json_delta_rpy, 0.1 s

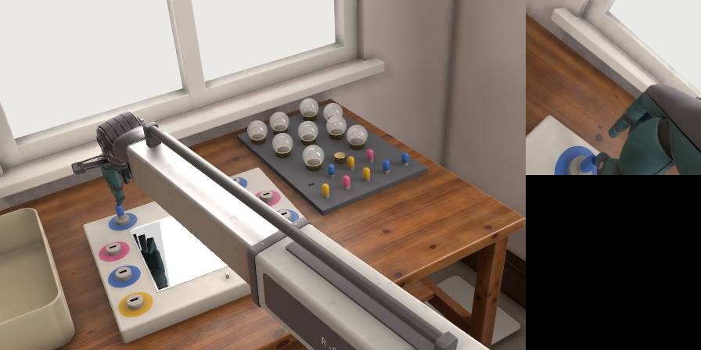R 946 -209 874, 6 0 -100, 91 -42 6, 8, tips 16 30 122, 15 69 123, 6 36 87, -9 31 78, -18 32 70. Base. Camera -5 374 1566, 57 -62 -54, -78 -62 -10

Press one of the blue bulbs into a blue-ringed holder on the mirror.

{"arm": {"position": {"x": 1.2, "y": -1.2, "z": 6.9}, "grip": 0.28}}
